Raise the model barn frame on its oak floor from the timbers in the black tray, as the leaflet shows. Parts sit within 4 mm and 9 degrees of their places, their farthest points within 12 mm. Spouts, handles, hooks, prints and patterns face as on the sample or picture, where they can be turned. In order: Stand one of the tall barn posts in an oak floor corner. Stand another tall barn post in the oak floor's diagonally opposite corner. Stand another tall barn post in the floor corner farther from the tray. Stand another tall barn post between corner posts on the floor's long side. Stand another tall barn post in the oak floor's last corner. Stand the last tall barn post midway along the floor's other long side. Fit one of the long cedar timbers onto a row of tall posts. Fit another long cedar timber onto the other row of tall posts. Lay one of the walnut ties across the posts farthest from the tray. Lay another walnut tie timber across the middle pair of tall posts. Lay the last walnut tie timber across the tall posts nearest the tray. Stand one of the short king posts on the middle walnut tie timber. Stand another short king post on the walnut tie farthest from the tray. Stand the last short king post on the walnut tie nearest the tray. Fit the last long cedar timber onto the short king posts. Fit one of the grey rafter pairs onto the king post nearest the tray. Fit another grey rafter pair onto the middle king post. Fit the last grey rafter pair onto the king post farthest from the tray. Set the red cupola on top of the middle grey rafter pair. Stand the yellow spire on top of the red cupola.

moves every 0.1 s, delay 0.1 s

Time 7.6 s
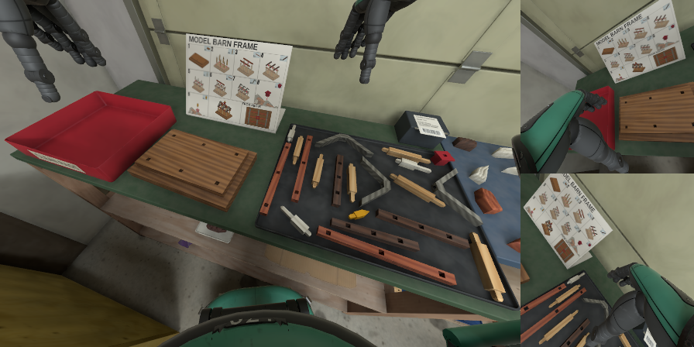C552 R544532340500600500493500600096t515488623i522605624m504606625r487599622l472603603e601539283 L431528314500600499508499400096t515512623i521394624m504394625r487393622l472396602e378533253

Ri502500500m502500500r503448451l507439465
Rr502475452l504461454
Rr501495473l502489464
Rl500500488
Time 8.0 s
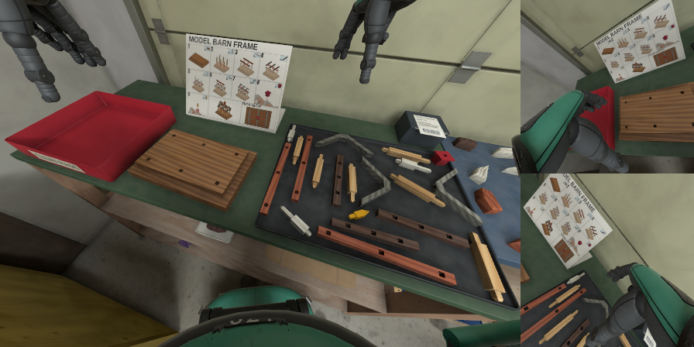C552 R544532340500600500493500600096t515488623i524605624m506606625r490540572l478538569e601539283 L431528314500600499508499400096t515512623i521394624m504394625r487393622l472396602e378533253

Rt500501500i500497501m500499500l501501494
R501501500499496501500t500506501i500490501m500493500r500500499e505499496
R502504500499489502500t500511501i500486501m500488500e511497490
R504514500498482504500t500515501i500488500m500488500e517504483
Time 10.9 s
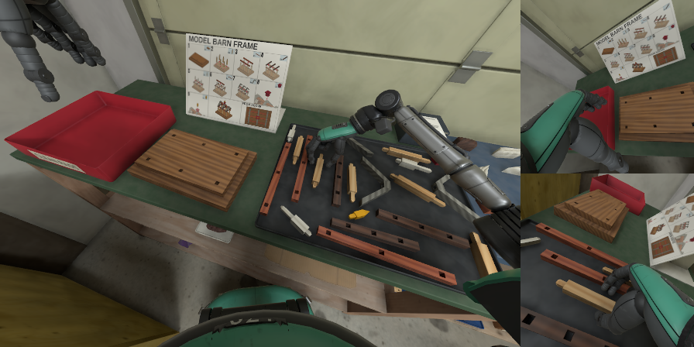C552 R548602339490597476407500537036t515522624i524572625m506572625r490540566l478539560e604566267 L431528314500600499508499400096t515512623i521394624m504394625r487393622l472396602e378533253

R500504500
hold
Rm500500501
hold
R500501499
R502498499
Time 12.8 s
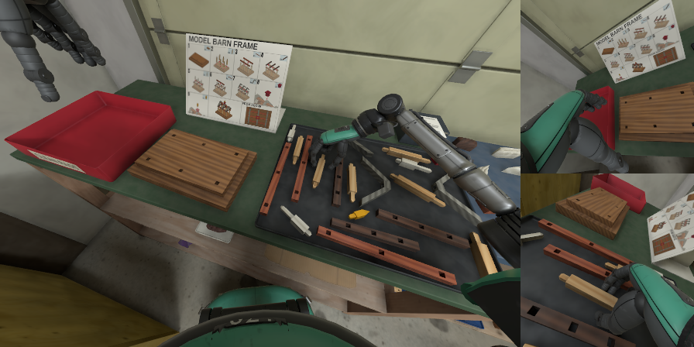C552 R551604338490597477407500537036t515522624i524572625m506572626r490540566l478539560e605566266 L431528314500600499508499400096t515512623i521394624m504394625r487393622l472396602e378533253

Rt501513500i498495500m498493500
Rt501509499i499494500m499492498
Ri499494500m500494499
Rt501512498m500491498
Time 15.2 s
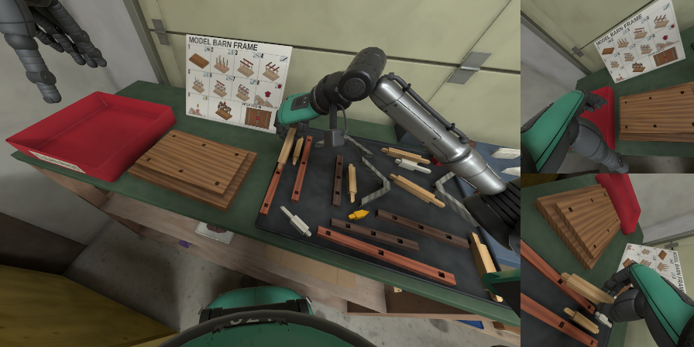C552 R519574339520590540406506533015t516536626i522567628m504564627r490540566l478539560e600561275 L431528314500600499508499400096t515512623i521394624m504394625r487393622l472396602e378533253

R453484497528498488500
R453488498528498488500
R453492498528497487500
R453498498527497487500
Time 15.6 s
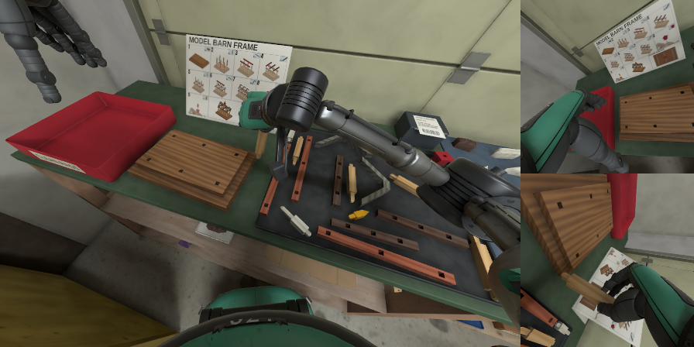C552 R500568340532563571406510533015t516536626i522567628m504564627r490540566l478539560e586562285 L431528314500600499508499400096t515512623i521394624m504394625r487393622l472396602e378533253

R455504499527498488500
R463510499523498490500
R474512499517498493500
R487509500509499496500
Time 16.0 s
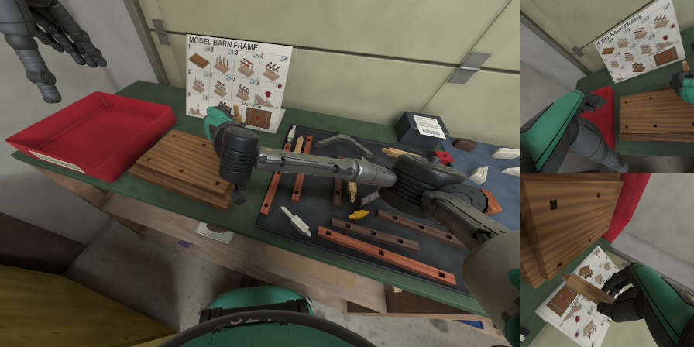C552 R483569340537530588407514534015t516536626i522567628m504565627r490540566l478539560e571564291 L431528314500600499508499400096t515512623i521394624m504394625r487393622l472396602e378533253

hold
hold
hold
R500500500
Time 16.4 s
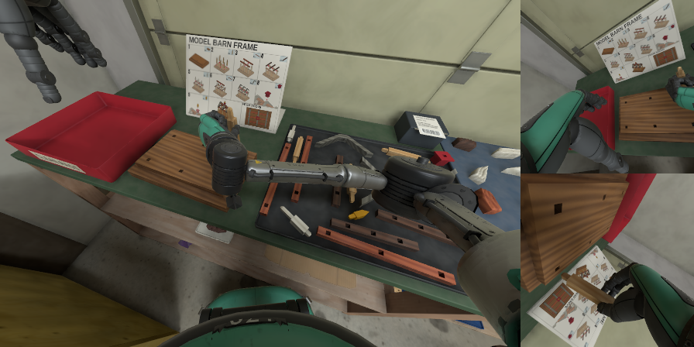C552 R481570340537525589407515535015t516536626i522567628m504565627r490540566l478539560e567566291 L431528314500600499508499400096t515512623i521394624m504394625r487393622l472396602e378533253

R500501500500499501500
R500502500
R501503500499499501500
R501504500499499502500
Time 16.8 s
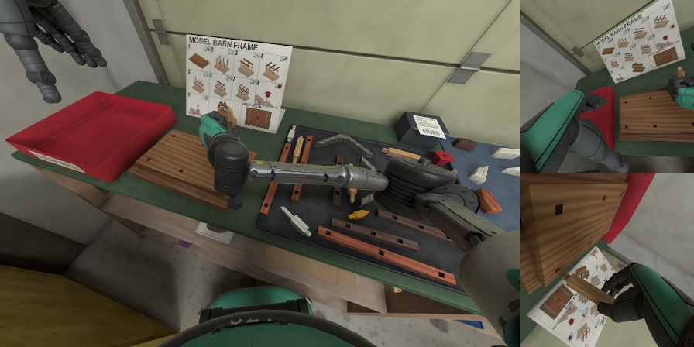C552 R481571340536525590407514534015t516536626i522567628m504565627r490540566l478539560e568566290 L431528314500600499508499400096t515512623i521394624m504394625r487393622l472396602e378534253

R501504500499498502500e505499500
R501504500499498502500
R501504501
R500505500499500501500
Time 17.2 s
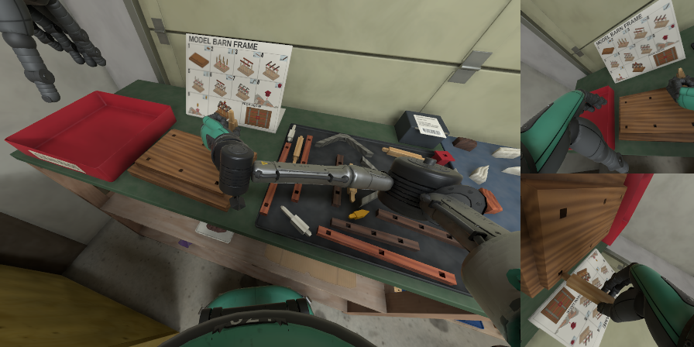C552 R481572340533528590406512531015t516536626i522567628m504565627r490540566l478539560e570565290 L431528314500600499508499400096t515512623i521394624m504394625r487393622l472396602e378533253

R500505500
R500505499
R500504500
R500503500
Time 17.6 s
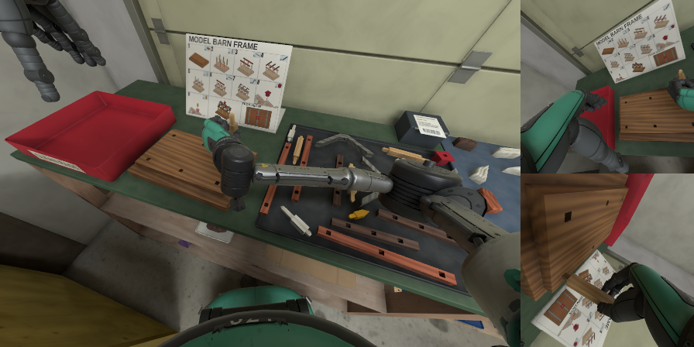C552 R481574340533528590406511531015t515536626i522567628m504565627r490540566l478539560e571566289 L431528314500600499508499400096t515512623i521394624m504394625r487393622l472396602e378533253

hold
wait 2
R500502500500500500500
R500503500
R500505500
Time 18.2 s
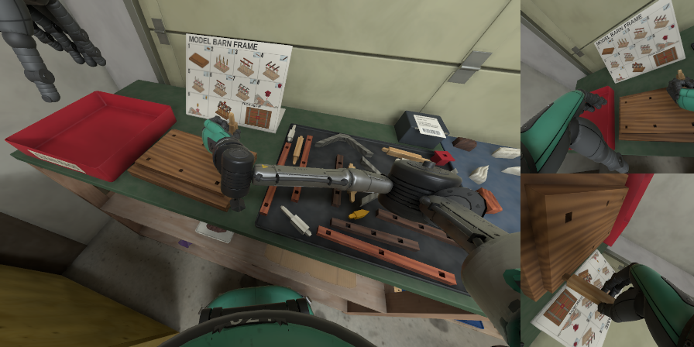C552 R481574340533528590406511531015t515536626i521567628m504565627r490540566l478539560e571567289 L431528314500600499508499400096t515512623i521394624m504394625r487393622l472396602e378533253

R500507500
R500508500
R501509500
R501510500
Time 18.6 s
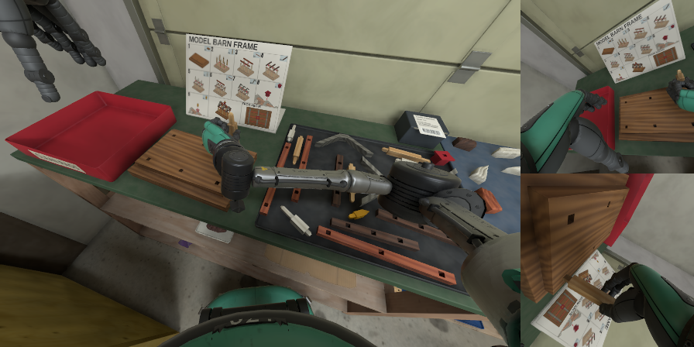C552 R481575340533527590406510531015t511536625i521567628m504565627r490540566l478539560e571567289 L431528314500600499508499400096t515512623i521394624m504394625r487393622l472396602e378533253

R501511500
R500509500
R501508500
R501508500
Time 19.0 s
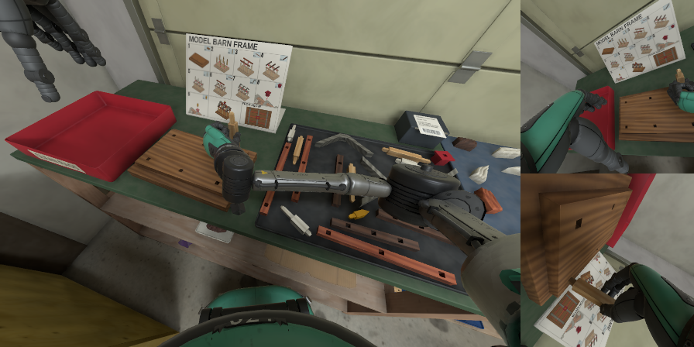C552 R481578340533527590406510531015t510536625i521567628m504565627r490540566l478539560e571568288 L431528314500600499508499400096t515512623i521394624m504394625r487393622l472396602e378533253

R501508500
R501507500
R501506501
hold
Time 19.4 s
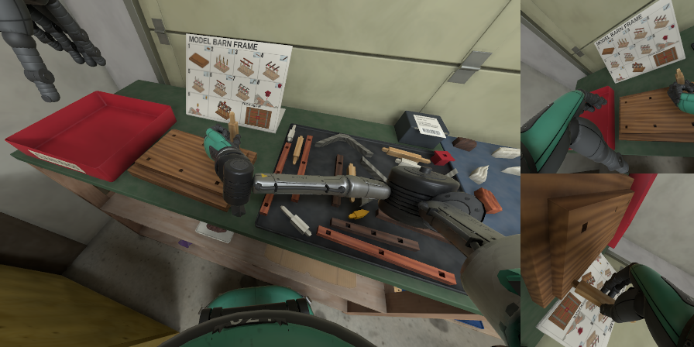C552 R481580340533527590406510531015t510536625i521567628m504565627r490540566l478539560e571569288 L431528314500600499508499400096t515512623i521394624m504394625r487393622l472396602e378533253

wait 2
R501502500499500500500t501502499i500496499m501493497
R500500500500500500500t501500500i500500501m500499500
R500500500500500500500t500499500i500501500m500501500
Ri500502500m499503500
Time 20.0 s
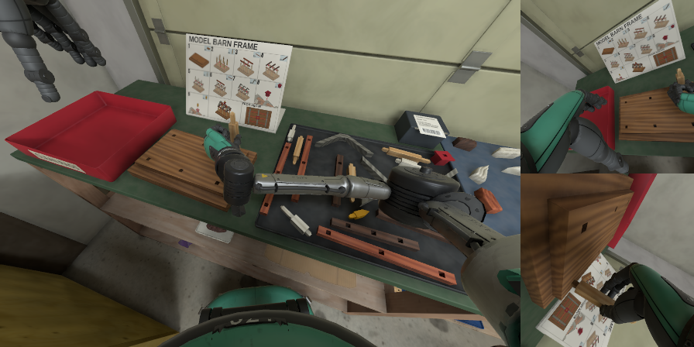C552 R481580340533527591405510531017t510534626i522567628m504565627r490540566l478539560e571569288 L431528314500600499508499400096t515512623i521394624m504394625r487393622l472396602e378533253

Rt500500499i499503499m500503500
R500499500t500499500i499504500m500503500
R500496500500501501500t502490499i500505499m501506499
R499492500501501502500t504489499i502502499m502506499
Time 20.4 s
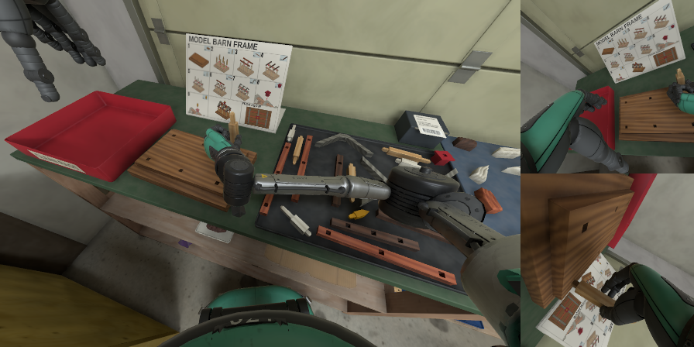C552 R481580340533527590405510531021t510533625i521570628m504568627r490540566l478539560e571569288 L431528314500600499508499400096t515512623i521394624m504394625r487393622l472396602e378533253

R499489500502502503500t504493499i502498498m502502498
R498486500503502504500i502497499m502498499
R498484499503503504500t502501500i501497499m501496499
R498484499502503504500
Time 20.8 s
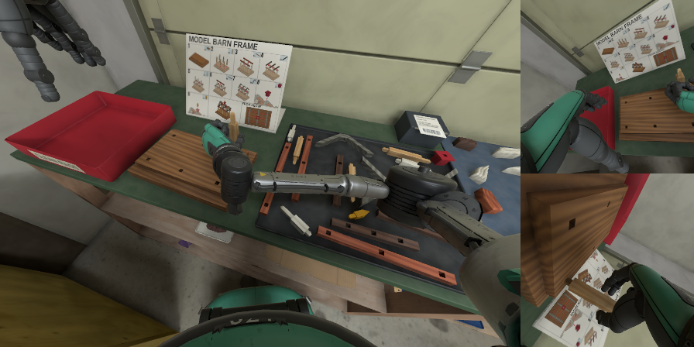C552 R480576340534527590406506534032t514524624i523570626m506572626r490540566l478539560e570569288 L431528314500600499508499400096t515512623i521394624m504394625r487393622l472396602e378533253

R499487500502502504500m500498500e497496503
R499491500502501503500
hold
R500499499
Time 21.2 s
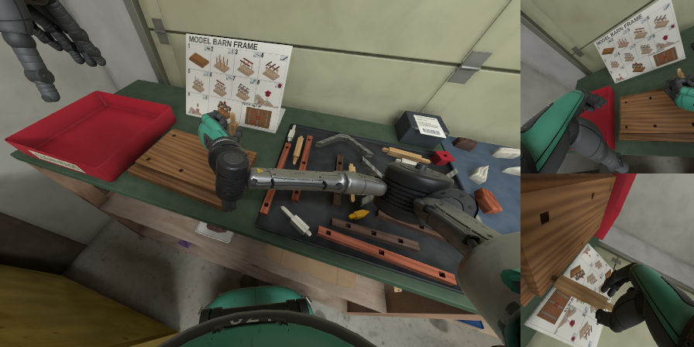C552 R480571340535526590407500536029t515525625i523569626m506569625r490540566l478539560e568568289 L431528314500600499508499400096t515512623i521394624m504394625r487393622l472396602e378533253

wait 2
Rt501508500i498494500m498494500
Rt501512500m498494501
Rt501512500m498494501
Rt501508500i500494500m499493500
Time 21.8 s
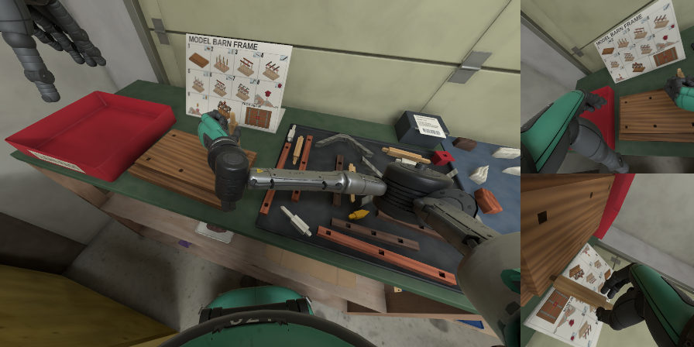C552 R480570340535526590407499536019t516531625i522565626m505564626r490540566l478539560e568568289 L431528314500600499508499400096t515512623i521394624m504394625r487393622l472396602e378533253

Rt501512498m500494499
Rt501517496i500494500m500493498
Rt501517495i500494500
Rt500511496i499494499m500499499
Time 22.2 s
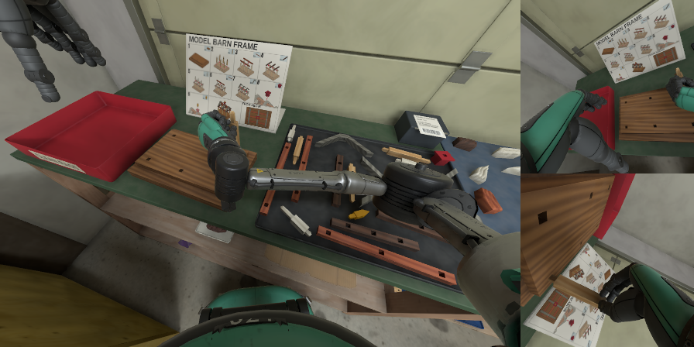C552 R480570340535525590407499536001t516542624i522560626m504557625r490540566l478539560e568568289 L431528314500600499508499400096t515512623i521394624m504394625r487393622l472396602e378533253

Rt499504497i499494499m500501500
Rt497497499i498491498
Rt496491500
Rt498490502
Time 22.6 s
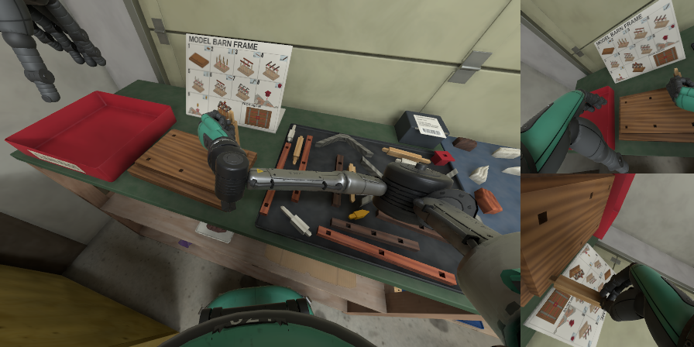C552 R480570340535526590407499536000t515546622i521559627m504556625r490540566l478539560e568568289 L431528314500600499508499400096t515512623i521394624m504394625r487393622l472396602e378533253

Rt501495502
Rt503499502
R500499500499500500500t503501502
R499499500495497498500t503503501
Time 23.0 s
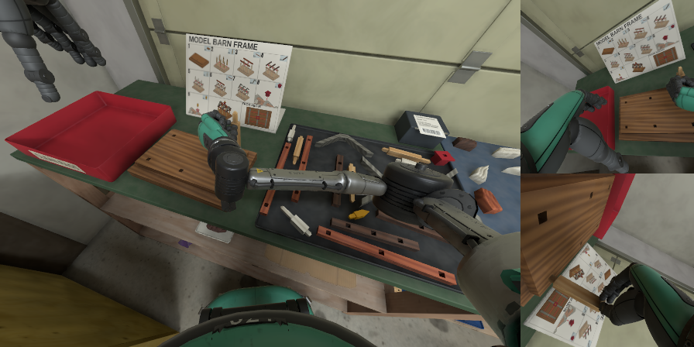C552 R480570340535525590407499536002t514538624i520553626m504556625r490540566l478539560e568568289 L431528314500600499508499400096t515512623i521394624m504394625r487393622l472396602e378533253

R499499500491494497500
R499500500492494497500t501502500
R500503500494496498500t500500499
R500505500497498499500
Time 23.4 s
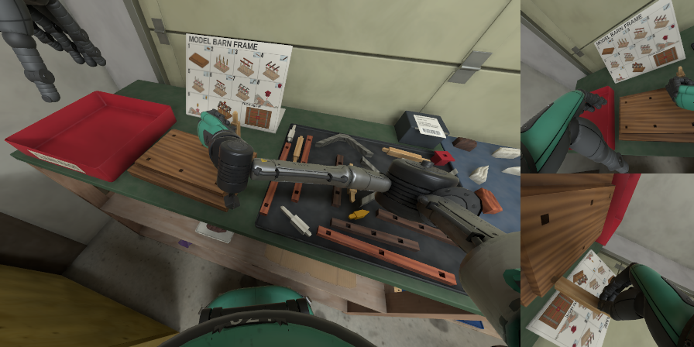C552 R479570339531533589405505531000t517540625i520553626m504556625r490540566l478539560e569566290 L431528314500600499508499400096t515512623i521394624m504394625r487393622l472396602e378533253

R500505500t499499500
R500506500t499499500
R500505500
R500505501
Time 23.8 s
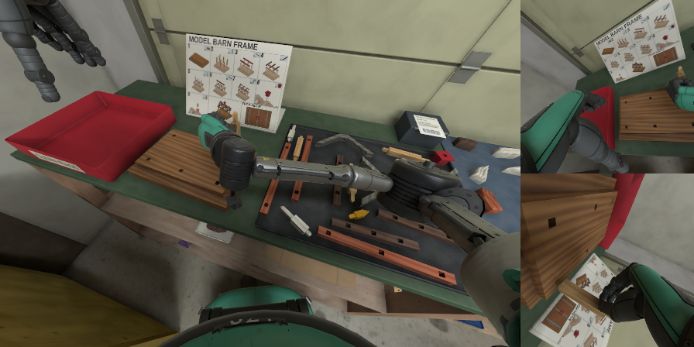C552 R479573339529535589405507529000t516539625i520553626m504556625r490540566l478539560e570567289 L431528314500600499508499400096t515512623i521394624m504394625r487393622l472396602e378533253

R500503501t500499499
hold
hold
hold
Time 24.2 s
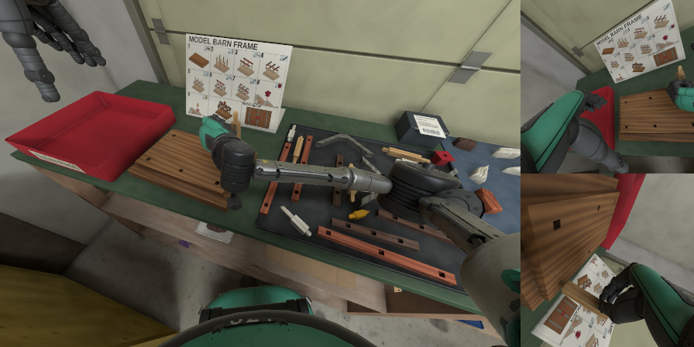C552 R479574340530535589405507529001t515539624i520553626m504556625r490540566l478539560e570567289 L431528314500600499508499400096t515512623i521394624m504394625r487393622l472396602e378533253

R500500499t501500501
hold
R499500499
R498500500
R497500500
R496500499
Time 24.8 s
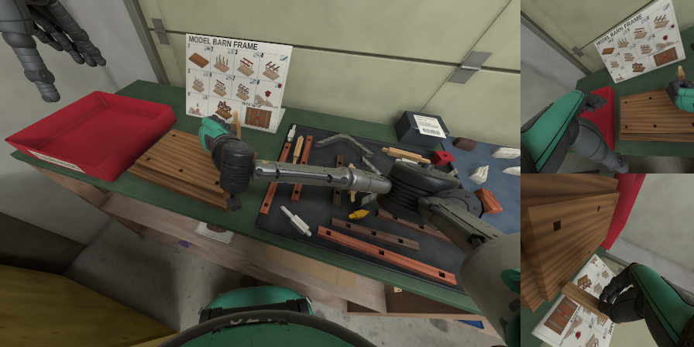C552 R479574340530535589405507529001t516539625i520553626m504556625r490540566l478539560e570567289 L431528314500600499508499400096t515512623i521394624m504394625r487393622l472396602e378533253

R496500499
R497500499
hold
hold
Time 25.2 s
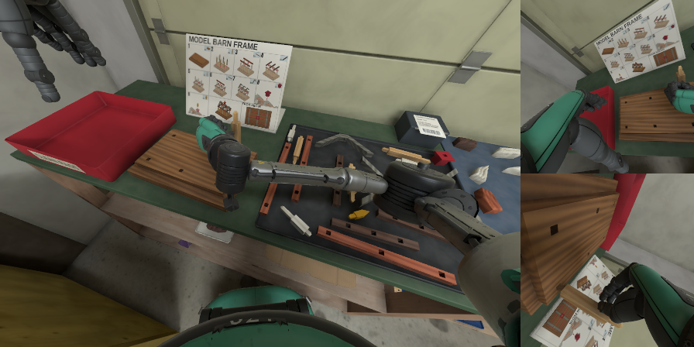C552 R477574339530535589405507529001t516539625i520553626m504556625r490540566l478539560e568568289 L431528314500600499508499400096t515512623i521394624m504394625r487393622l472396602e378533253

hold
R499500500
R498500500
R497500500
R497500500
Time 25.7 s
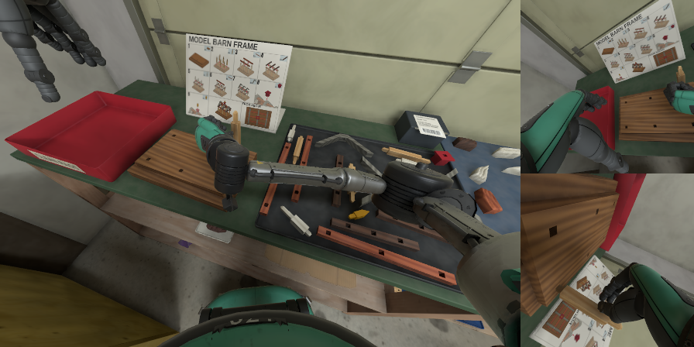C552 R477575339529535589405507529001t516539625i520553626m504556625r490540566l478539560e568568289 L431528314500600499508499400096t515512623i521394624m504394625r487393622l472396602e378533253

R497500500
R497500500
hold
hold
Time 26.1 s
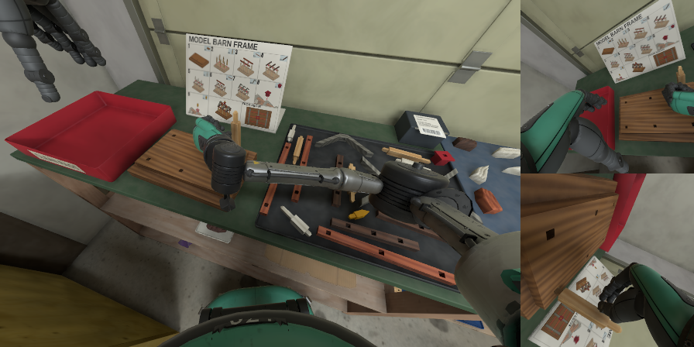C552 R475575339530535589405507529001t516539625i520553626m504556625r490540566l478539560e567568290 L431528314500600499508499400096t515512623i521394624m504394625r487393622l472396602e378533253

hold
R500498499t499494499i503508500m502504500
R500495498t499489500i503511500m502510501
R501491498t499487500i503513501m502511501
R503489498501501501500i502510500m501508500
R506487501503503502500
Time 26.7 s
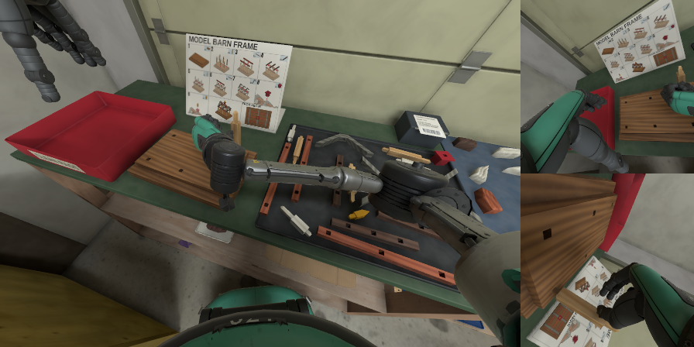C552 R475573339529535589404507529019t515530624i523563626m506565626r490540566l478539560e566567290 L431528314500600499508499400096t515512623i521394624m504394625r487393622l472396602e378533253

R508486503503504503500i500502499
R509485503503504503500
R509486503503503503500
R508489505503503503500e506495502
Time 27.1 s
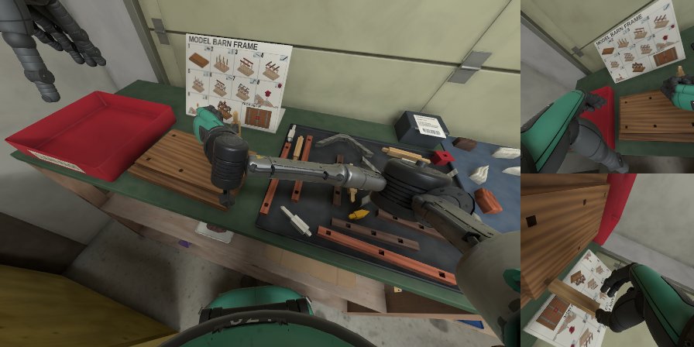C552 R478568340532533589406503533028t515525624i524568625m506568625r490540566l478539560e567567290 L431528314500600499508499400096t515512623i521394624m504394625r487393622l472396602e378533253

R507493508502502502500
R506498509
R505501509
R503503508
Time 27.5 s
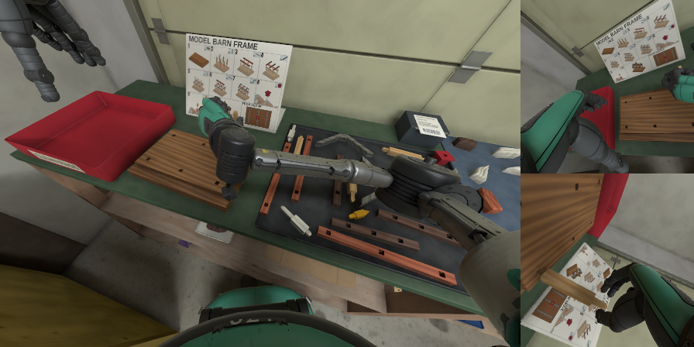C552 R481564342534531589407499536028t515525624i523568625m506568625r490540566l478539560e569565290 L431528314500600499508499400096t515512623i521394624m504394625r487393622l472396602e378533253

R502502506501500500500
hold
hold
hold
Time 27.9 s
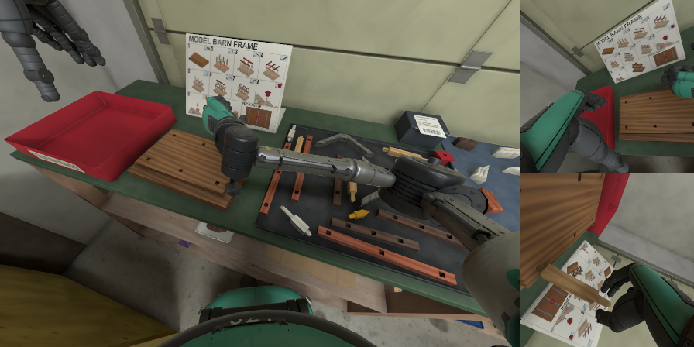C552 R482565345534530589407499536028t515525624i523568625m506568625r490540566l478539560e571565290 L431528314500600499508499400096t515512623i521394624m504394625r487393622l472396602e378533253

Rt501511500i498495500m498494501
hold
Rt501512500i499495500m498494501
Ri499494500m499493499
Rt500508499i500494500
